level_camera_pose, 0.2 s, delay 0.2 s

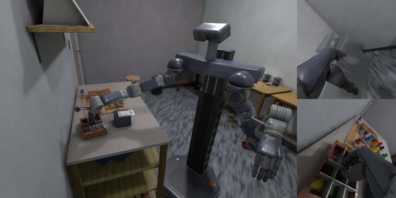R -360 625 908, -7 100 4, -45 -7 89, 7, tips 15 36 124, 24 59 125, 7 57 125, -10 40 66, -21 39 59. L 444 508 453, -12 98 -16, 58 20 79, 96, tips 15 12 123, 21 -106 124, 4 -106 125, -13 -107 122, -28 -104 102. Base. Camera 680, 1 44 90, 100 -3 0
R410656477493600504455493589007t500500500i500500500m500500500r500500500l500500500 L611627363488598484558520579096t500500500i500500500m500500500r500500500l500500500 B500500500

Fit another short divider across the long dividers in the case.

R410656477493600504456493590000t500504500i500494500m500493500r500500501l500500501
